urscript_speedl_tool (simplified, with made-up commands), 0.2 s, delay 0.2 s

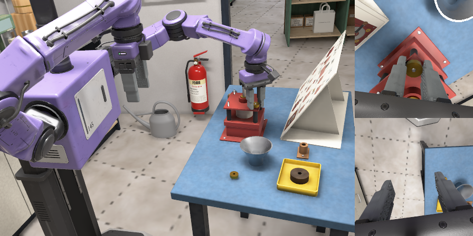R -132 342 750, 0 100 0, 22 0 98, 66. L 200 570 1037, 0 100 0, -96 0 -28, 27. Base. Camera 710, -6 50 87, 99 11 0

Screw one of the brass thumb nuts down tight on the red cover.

right: speedl(in_tool([0.000, 0.000, 0.000, 0.00, 0.00, 0.00]), a=5)
right: rq_move(77)
left: speedl(in_tool([0.001, 0.003, -0.004, -0.01, -0.01, -2.07]), a=5)
left: rq_move(157)
set_base([0.000, 0.000, 0.00])
